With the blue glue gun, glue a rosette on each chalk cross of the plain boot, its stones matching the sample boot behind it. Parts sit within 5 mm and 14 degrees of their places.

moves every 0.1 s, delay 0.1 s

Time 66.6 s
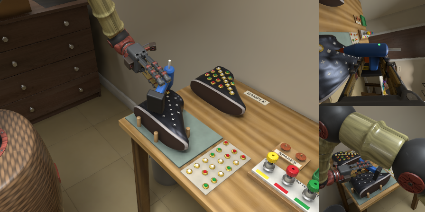C539 R503624435558523422502404474046e435519439

R532492493509502493500
R549497489514504489500
R560500487519505486500
R564503486522505483500
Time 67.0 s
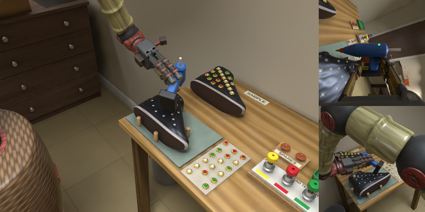C539 R519622432558528423489410459046e445518432

R564505486524505482500
R562508486524506481500
R560509487525506481500
R560511487525505481500
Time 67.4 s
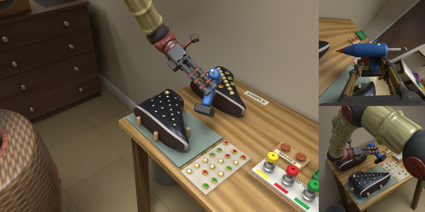C539 R547626426560538429461436433046e458521424

R560512487525505481500
R557517488524505482500
R552524489523505483500
R539535492518504486500
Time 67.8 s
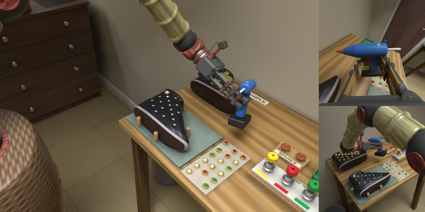C539 R573633421565544439442477422046e469530416

R524542495513503489500
R511536498508501493500
R503523499505500497519
R499510499
